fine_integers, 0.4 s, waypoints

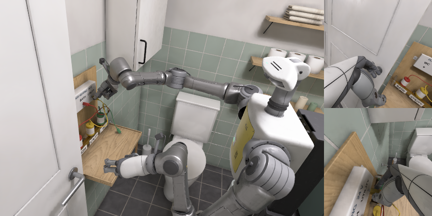R 820 -80 246, 57 40 -71, -1 -87 -50, 2, tips 16 37 135, 20 61 136, 7 48 68, -11 47 60. L 565 221 201, 62 -53 -57, -65 -76 0, 58, tips 13 -14 134, 26 -88 135, 7 -88 135, -11 -44 71. Base. Camera 340 728 790, 15 -84 -53, -96 -25 13
82001,-8034,24596,-25169,2257,-7849,164,1622,3666,13456,1951,6065,13593,712,4835,6761,-1081,4680,6019,56471,22120,20116,23760,-8734,12414,5794,1255,-1367,13375,2589,-8772,13528,697,-8789,13494,-1084,-4357,7146,0,0,0

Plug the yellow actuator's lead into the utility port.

81259,-8124,24593,-25157,2291,-7861,0,1902,6050,12576,2134,3750,12581,711,4787,6800,-1080,4687,6019,56546,22125,20066,23761,-8731,12409,5791,1274,-1370,13377,2588,-8783,13530,695,-8730,13487,-1084,-4348,7104,5,1,0
